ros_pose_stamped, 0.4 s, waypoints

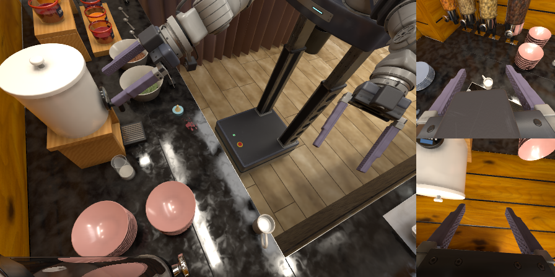R 892 252 415, 89 0 -45, 0 100 0, 80. L 533 562 386, 71 40 -57, 49 -87 0, 80. Camera 868 594 715, -28 -43 -86, -90 43 8
right_pose: {position: {x: 0.8917, y: 0.2515, z: 0.4153}, orientation: {x: 0.000, y: 0.851, z: -0.001, w: 0.524}}
right_gripper: {position: 0.0800}
left_pose: {position: {x: 0.5328, y: 0.5616, z: 0.3856}, orientation: {x: -0.857, y: -0.228, z: -0.446, w: 0.117}}
left_gripper: {position: 0.0800}

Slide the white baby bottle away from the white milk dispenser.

right_pose: {position: {x: 0.8919, y: 0.2513, z: 0.3052}, orientation: {x: 0.000, y: 0.857, z: -0.001, w: 0.516}}
left_pose: {position: {x: 0.5327, y: 0.5617, z: 0.2758}, orientation: {x: -0.862, y: -0.229, z: -0.438, w: 0.115}}
